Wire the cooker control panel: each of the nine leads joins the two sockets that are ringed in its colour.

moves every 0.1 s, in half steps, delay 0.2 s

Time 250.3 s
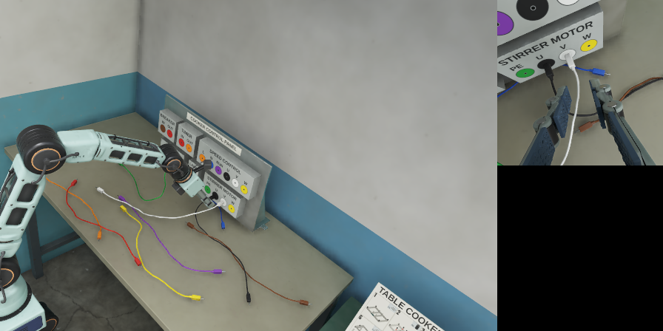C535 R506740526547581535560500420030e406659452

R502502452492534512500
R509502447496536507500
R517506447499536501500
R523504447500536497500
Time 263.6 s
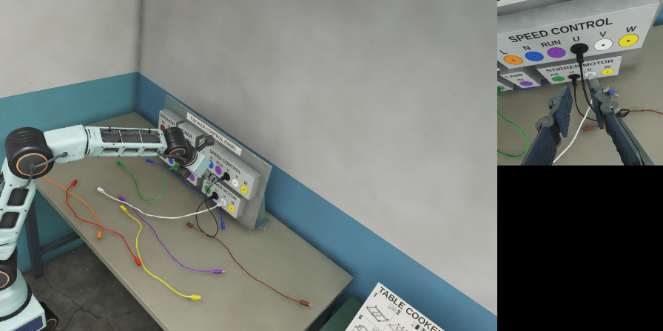C535 R503716526537575555583500444026e402656444

R428526495507462498500
R427528508504462498500
R425528515503462500500
R427528522501462501500
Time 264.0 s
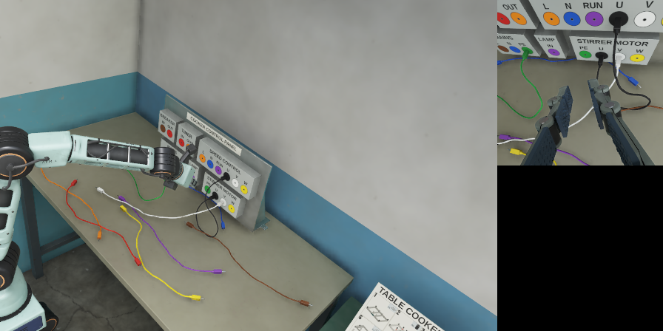C535 R487721522521571567595500470026e395654438

R431528523499462501500
R430528527499460501500
R429528529500460500500
R429528529500462500500
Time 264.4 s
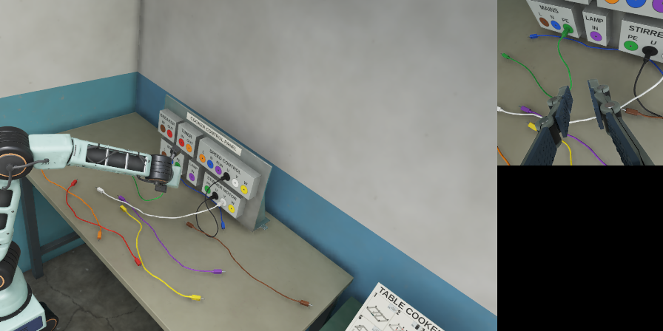C535 R471727527502571571600500498026e395654438

R430526527500462500500
R429526529500462500500
R430526530499462501500
R431526529499462501500
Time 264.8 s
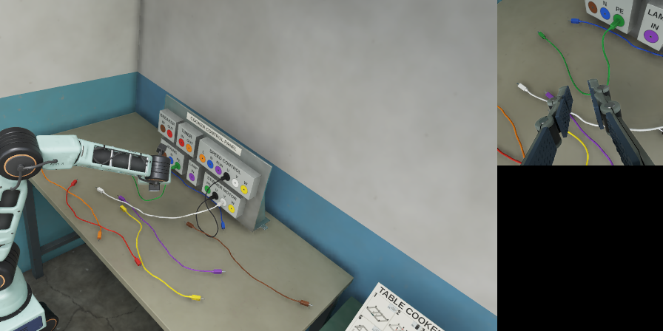C535 R455733533481570568596499527026e398655439

R430528530500462500500
R430528527500462500500
R427526530500462500500
R433526530500464500500
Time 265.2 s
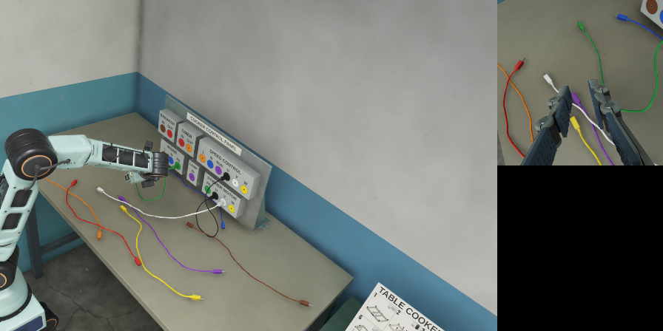C535 R440739539463571560585500553026e404656443

R431526529500464500500
R438524524500468500500
R447520521501476501500
R459514517501486501500
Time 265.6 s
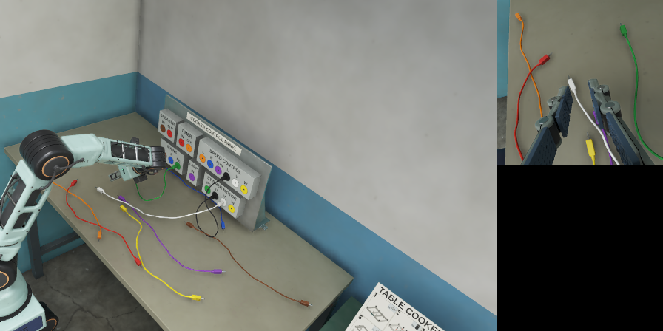C535 R425744545448571547567500575026e410660449

R472510512500492500500
R482506508
R489504506
R493502502
